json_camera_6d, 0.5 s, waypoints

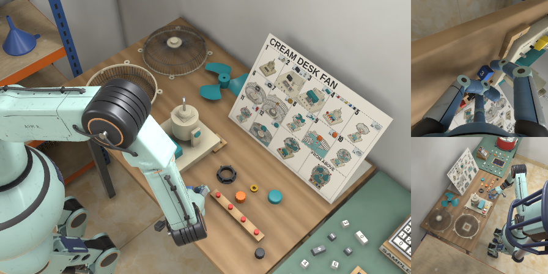R -48 167 1305, -3 -16 99, -4 -99 -16, 42, tips 0 27 103, 26 16 146, -25 14 146. Base. Camera 1168, 0 -58 -81
{"arm": {"position": [-0.048, 0.167, 1.305], "rotation": [-0.999, 0.041, -0.027, -0.036, -0.986, -0.163], "gripper": 0.042, "thumb": [0.000, 0.027, 0.103], "index": [0.026, 0.016, 0.146], "middle": [-0.025, 0.014, 0.146]}, "base": [0.000, 0.000, 0.000]}

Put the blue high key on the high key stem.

{"arm": {"position": [-0.048, 0.167, 1.305], "rotation": [-0.999, 0.041, -0.027, -0.036, -0.986, -0.163], "gripper": 0.030, "thumb": [0.000, 0.028, 0.099], "index": [0.018, 0.010, 0.145], "middle": [-0.017, 0.009, 0.145]}, "base": [0.000, 0.000, 0.000]}
